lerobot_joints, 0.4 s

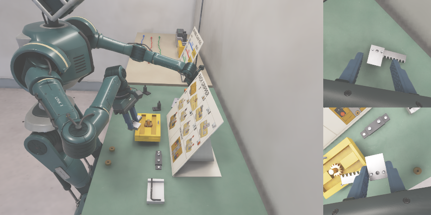R joints 63 52 -68 140 -118 105 102, 351 -191 153, 29 -9 -95, -38 -92 -3, 32. L joints 69 16 -71 47 -146 73 71, 698 242 68, 44 35 -83, 59 -81 -2, 52. Torso joints 422. Base. Camera 435 -957 705, 3 85 -53, 100 -1 5
{"right_j1.pos": 63.1, "right_j2.pos": 52.2, "right_j3.pos": -67.9, "right_j4.pos": 139.8, "right_j5.pos": -118.5, "right_j6.pos": 104.7, "right_j7.pos": 101.7, "right_grip.pos": 29, "left_j1.pos": 69.0, "left_j2.pos": 16.1, "left_j3.pos": -71.4, "left_j4.pos": 47.0, "left_j5.pos": -145.8, "left_j6.pos": 72.9, "left_j7.pos": 70.6, "left_grip.pos": 47, "t1.pos": 421.7, "forward.pos": 0.0, "left.pos": 0.0, "turn_left.pos": 0.0}

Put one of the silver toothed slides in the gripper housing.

{"right_j1.pos": 62.7, "right_j2.pos": 44.6, "right_j3.pos": -74.7, "right_j4.pos": 136.0, "right_j5.pos": -129.4, "right_j6.pos": 99.6, "right_j7.pos": 89.3, "right_grip.pos": 0, "left_j1.pos": 69.0, "left_j2.pos": 16.1, "left_j3.pos": -71.4, "left_j4.pos": 47.1, "left_j5.pos": -145.8, "left_j6.pos": 73.0, "left_j7.pos": 70.7, "left_grip.pos": 47, "t1.pos": 421.8, "forward.pos": 0.0, "left.pos": 0.0, "turn_left.pos": 0.0}
